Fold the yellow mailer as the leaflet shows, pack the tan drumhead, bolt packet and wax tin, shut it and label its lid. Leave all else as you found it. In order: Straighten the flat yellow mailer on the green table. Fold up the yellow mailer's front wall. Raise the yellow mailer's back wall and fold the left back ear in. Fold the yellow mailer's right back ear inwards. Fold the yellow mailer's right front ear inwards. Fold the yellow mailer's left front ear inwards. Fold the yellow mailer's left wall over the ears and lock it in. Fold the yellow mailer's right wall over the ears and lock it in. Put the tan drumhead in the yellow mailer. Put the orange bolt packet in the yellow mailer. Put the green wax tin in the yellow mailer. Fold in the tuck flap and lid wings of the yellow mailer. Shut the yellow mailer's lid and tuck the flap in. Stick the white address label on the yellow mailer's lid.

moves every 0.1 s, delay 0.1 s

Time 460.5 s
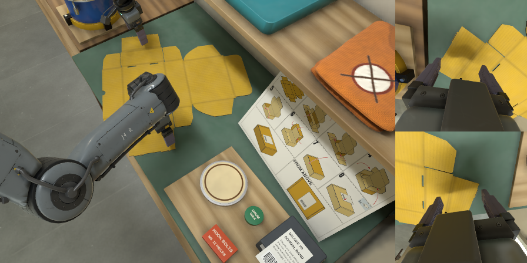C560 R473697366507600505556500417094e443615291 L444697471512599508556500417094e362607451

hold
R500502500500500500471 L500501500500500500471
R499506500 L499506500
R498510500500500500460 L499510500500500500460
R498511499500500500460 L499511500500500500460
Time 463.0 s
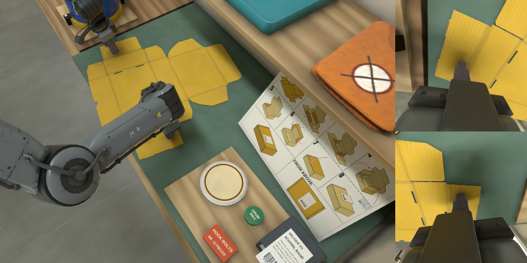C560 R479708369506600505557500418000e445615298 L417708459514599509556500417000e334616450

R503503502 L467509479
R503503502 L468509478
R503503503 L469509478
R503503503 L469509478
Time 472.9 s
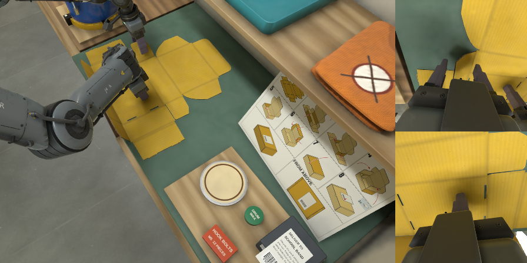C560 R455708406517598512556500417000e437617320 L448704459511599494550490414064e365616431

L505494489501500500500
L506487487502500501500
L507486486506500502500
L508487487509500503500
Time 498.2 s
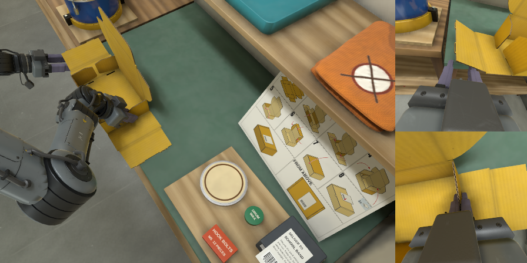C560 R448707384541585532557503418008e444614291 L383703446583542536540501408037e288611437

L517467489499516501500
L522471487499515501500
L527475486499513502500
R492515495 L532479486497508503500
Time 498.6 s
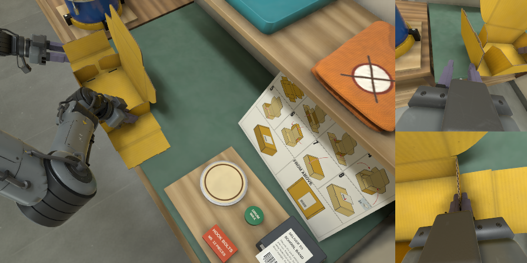C560 R448707384542585532556503417007e444614292 L394690441588545517519501402037e287602450

L533483489495501505500e514502511
L532487489494495506500
L529490489495492506500
L525492488495490506500
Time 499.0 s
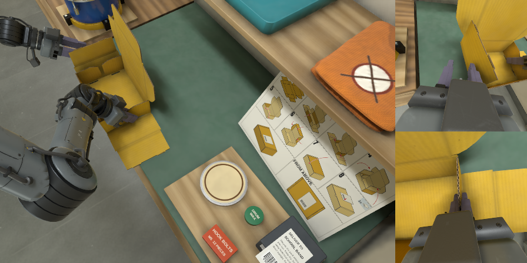C560 R448707385544585529555500417007e444615293 L408683436583553517524495403038e293605452

L520494488495487506500
L514498487495485505500
L509504485495484505500
L505508484495483505500
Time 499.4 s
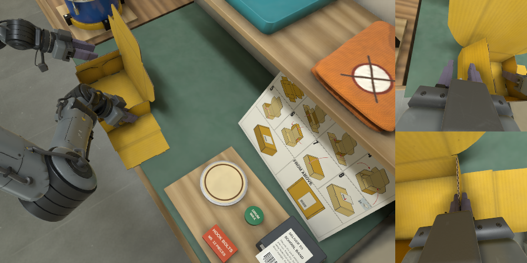C560 R448707385543585529555501417007e444615293 L417682430571563532547491412037e299615441

L504510482495483505500
L500510487494486504500
L495509497493490502500e506505490
L493511503491492501500
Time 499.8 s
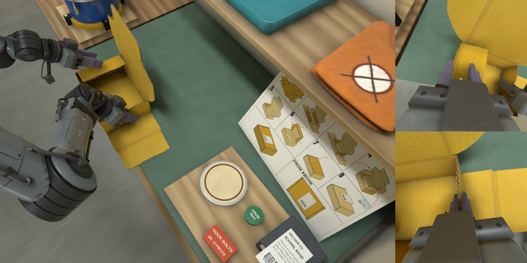C560 R448707385544585528555499416007e444615293 L417685427562569538564485424038e304621430

L494514503489493501497
L495517502490495503497
L495518500493499507500
L495516500496504509500
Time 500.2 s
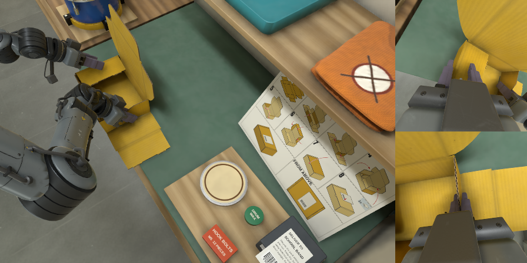C560 R448707385543586528555500416007e444615293 L417691428556576532569479430038e304621430

L497512500499508509500
L497510499501511508493
L498509498502513507500
L497507498501510506500
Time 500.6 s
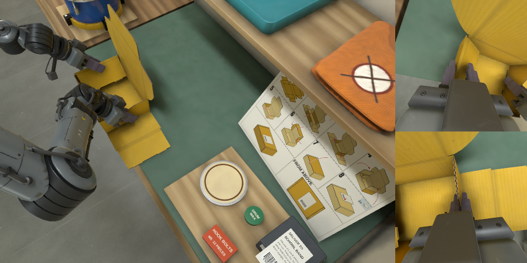C560 R448707385543586528555500417007e444615293 L417694428552582524559486420028e305620434

hold
L496504499
hold
hold
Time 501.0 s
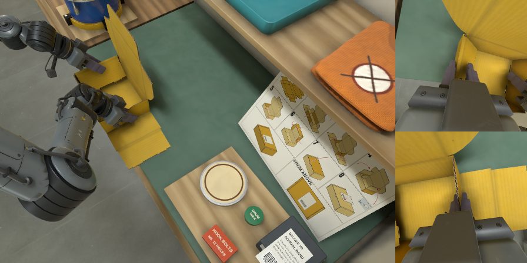C560 R447707385543586528555500417007e444615293 L417694428551583522557487419028e305620434

L497504499
L498509500501501500500
L499515500501502501500
L500518500501503501500
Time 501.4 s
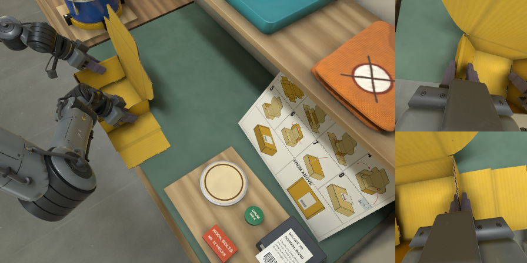C560 R447707385543586529555500417007e444615293 L418698428551583521555488417028e306621434

L500517500
L500517500501502501500
L499516501503502502482
L496512504510502506500e516503503
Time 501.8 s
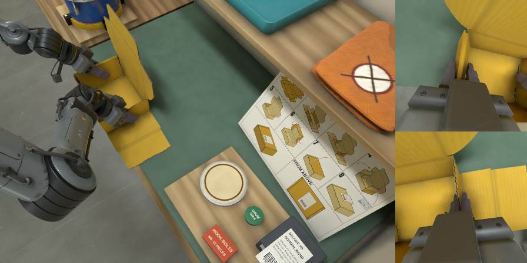C560 R447707385543586529555500417007e444615293 L419703429550584522553490416028e310622433

L493506507516501510472
L492504509512500508500
L492503509
L491504508504499503500
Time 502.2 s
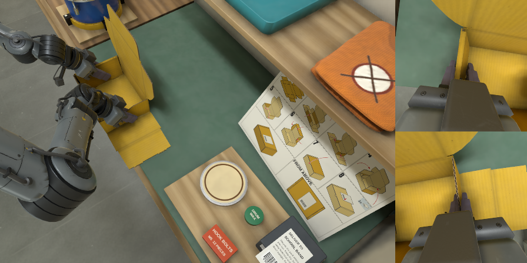C560 R448707384543586528555500417007e443615293 L418703430545584531552503415015e314622434

L494504503
hold
L496503503
L496502503504500503500
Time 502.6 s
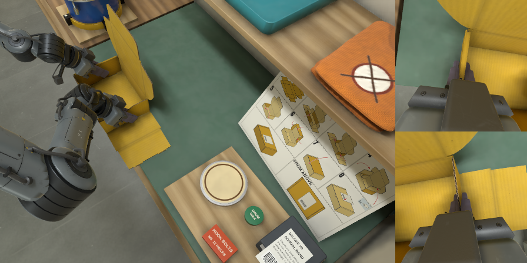C560 R447707385543586529555500417007e444615293 L418703431545584532552505415014e314622434

hold
hold
L495508503503500503508
L495513503
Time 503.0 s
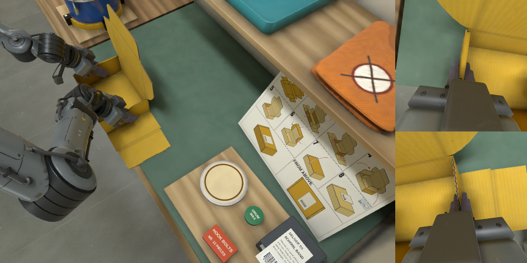C560 R447707385543586529555500417007e444615293 L418703431544584532552505415014e314622434

L495518502
L495522502
L495517501502500502508
hold
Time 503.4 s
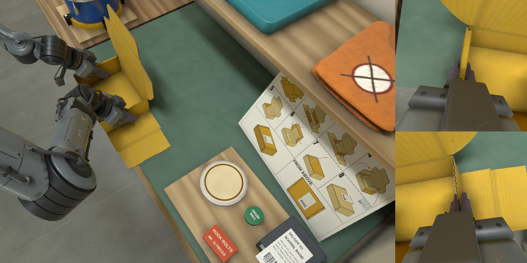C560 R447707385543586529555500417007e444615293 L418706431542585532552506415016e315623433

hold
hold
hold
R497501498500500500500
hold
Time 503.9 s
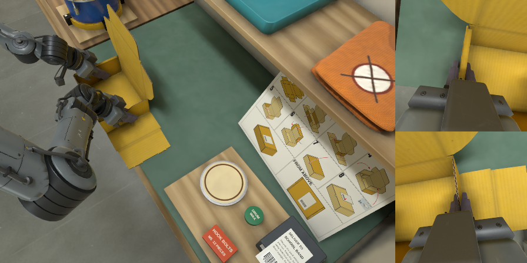C560 R447707385543586528555500417007e444615293 L418706431541585532552507415016e316623433

hold
hold
R499500499500500500500
hold
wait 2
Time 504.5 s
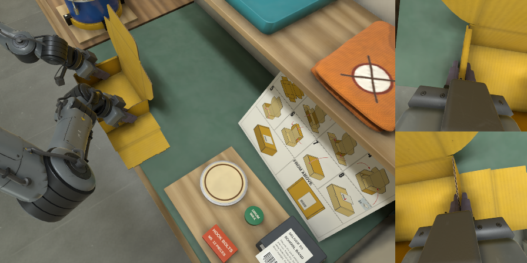C560 R447707384543586528555500416007e443615293 L418706431541585532552507415016e316623433

hold
R499500499500500500518 L498512500500500496490
R498498499501499499500 L499511499498500494500
R496486496502498498500 L498510499499500495500
R492472492502498499527 L498511500
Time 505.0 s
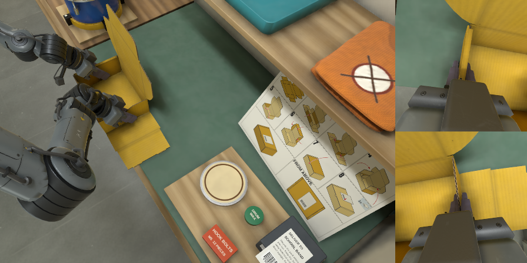C560 R446702384544585529556500417025e445614292 L418706430543585529553502415015e314623433

R492464486503501500500
R490462483504502501506
R489469476506503500500e522480488
R489478468508503498500e525479498
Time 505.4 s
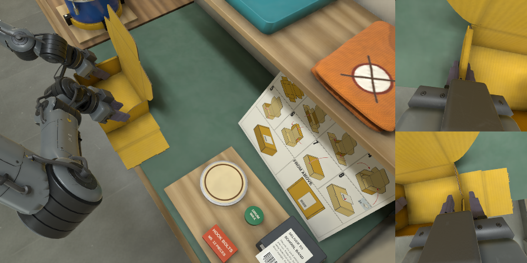C560 R442688377545583533553505416038e452607285 L418706430543586528553501415013e314623433

R490491463510502496500e512489499 L497511501502500497493
R491502460511502494500e493503490 L497510501502500497493
R493511462509501490500e475517486 L497510501503501498493
R496518464507500484500e462525484
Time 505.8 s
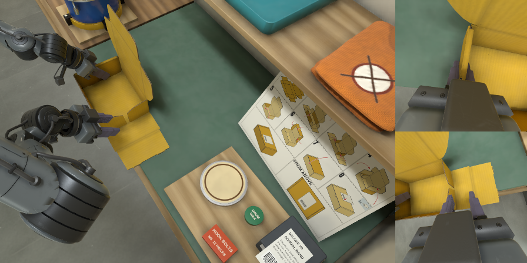C560 R438688360553573544552513416038e451607281 L418706430543586528553501415013e314623433

R496524467506499481500e453527483
R496528467505499480500e447525483
R497531469505499480500e443523488 L497510501502500497500
R498532471505499481500e441521495
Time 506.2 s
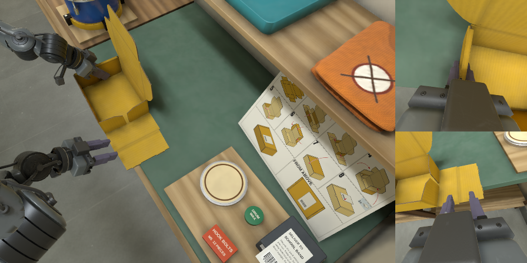C560 R437699347570551550556504417038e429617274 L418706430543586528553501415013e314623433

R502536479503500487500e447518502
R508540488501500495500e459513508
R509530495e475508508
R503513496
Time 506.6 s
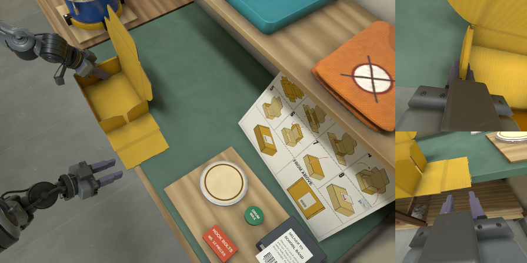C560 R440714341575540552557500418038e410624277 L418706430544586528553501415013e314623433

hold
R499501499
hold
hold
hold
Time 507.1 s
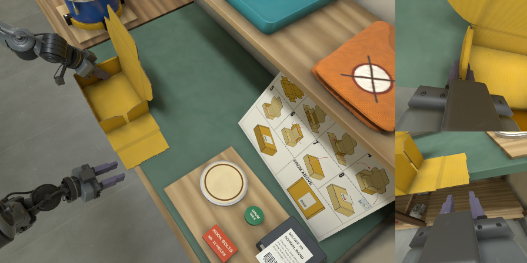C560 R440715341575540552557500418038e410624277 L418706430544586528553501415013e314623433

hold
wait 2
R498501499
hold
hold
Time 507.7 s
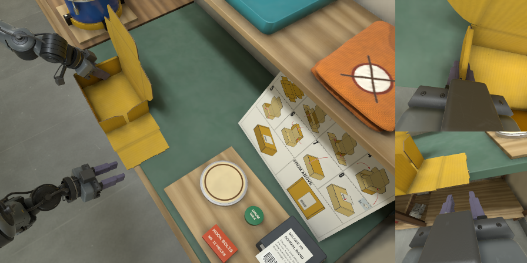C560 R440715341575541552557500418038e410624277 L418706430544586528553501415013e314623433

hold
R508503503 L497512501
R517506508500501500500e500501504 L497513501
R519505511
R514500508
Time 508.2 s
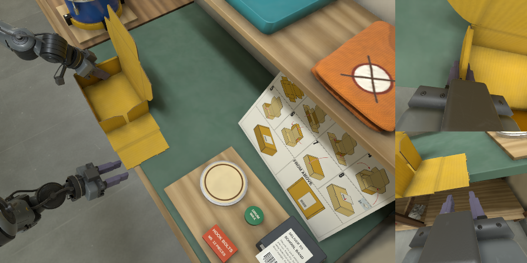C560 R445717344576540551556500417038e410624279 L418706430543586528553501415013e314623433

R511484504500497501500
R506468501500492501500
R502462503499488500500
R499463511499486501500
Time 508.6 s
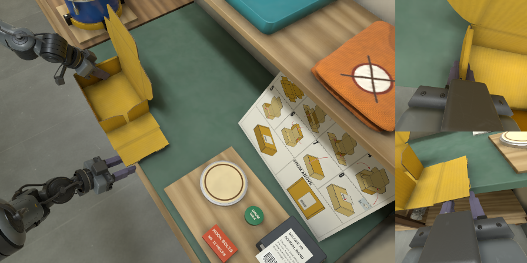C560 R449708346571541557563500422038e422618269 L418706430543586527553500415013e313623433

R499465518499485501500
R499467523499485501500e535477489 L498513500
R498471528499486502500
R499476532498488502500
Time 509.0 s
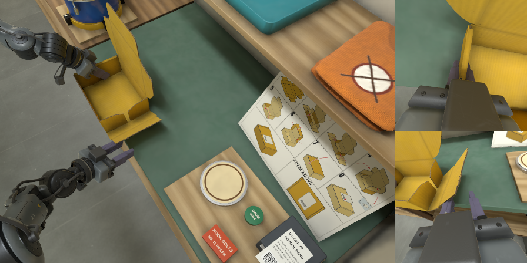C560 R448693355556544570578500438038e437607263 L418706431543586528555500416013e314623432

R503480535498495504500
R507482536498502506500
R508485535497506507500
R507488533497509508500e504509521
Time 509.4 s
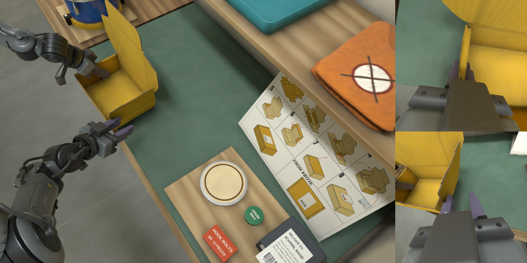C560 R450684371550552570580503440038e442606266 L418706431543586528555500416014e314623432

R498492528497512508500e498514524
R496495523497514507500
R493500519497516507500
R490503517498517506500
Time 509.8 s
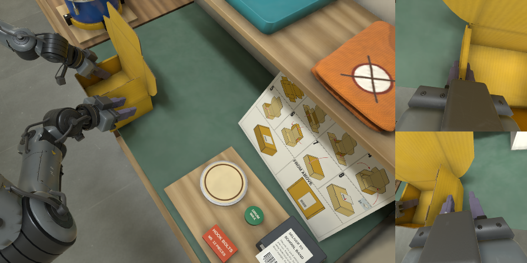C560 R449682380555560558568508427037e439613277 L418706431543586528555500417014e314623432

R487507515498517506500
R486510511498516507500
R491509503500513507500
R498509495502509508500
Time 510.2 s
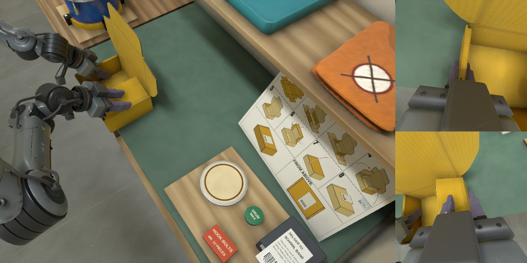C560 R445684386561568541545512412038e429622288 L418706431543586528554501416014e314623432

R502511493503507509500 L496513499503502497500
R502515494503507510497e502497491
R499517497500503510500
R500517496496499509500
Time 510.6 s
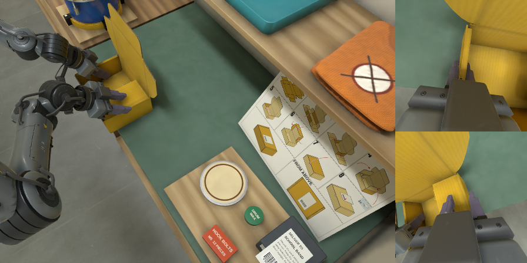C560 R446689385555574539536521409038e429621284 L418706431543586528554501416014e314623432

R500514496493494506496
R499511498492490504493
R498509499492488502500
R497508500493488501500
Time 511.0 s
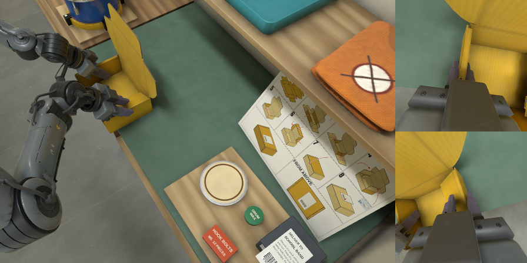C560 R446693385545581537543516411029e431619281 L418706431543586528554501416013e314623432

hold
hold
R498504498499499500500
hold
